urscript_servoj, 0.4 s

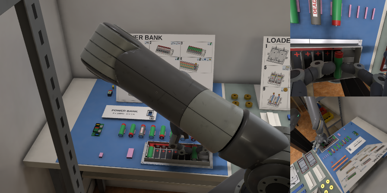R joints -32 60 -56 122 47 50 59, 441 -165 29, -16 -15 -97, -70 -68 22, 11, tips 0 -19 158, 30 108 169, 0 15 160, -30 108 170. Torso joints 818. Base. Camera -150 449 860, 67 -47 -57, -60 -79 -5
servoj([-0.5577, 1.0459, -0.9802, 2.1220, 0.8130, 0.8666, 1.0379])
rq_move(237)
set_thumb([0.000, -0.019, 0.158])
set_index([0.030, 0.108, 0.169])
set_middle([0.000, 0.015, 0.160])
set_ring([-0.030, 0.108, 0.170])
set_torso([0.818])
set_base([0.000, 0.000, 0.0000])

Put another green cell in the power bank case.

servoj([-0.5511, 1.0538, -0.9698, 2.1191, 0.8262, 0.8587, 1.0340])
rq_move(255)
set_thumb([0.000, -0.016, 0.156])
set_middle([0.000, 0.011, 0.158])
set_ring([-0.030, 0.109, 0.169])
set_base([0.000, 0.000, -0.0005])
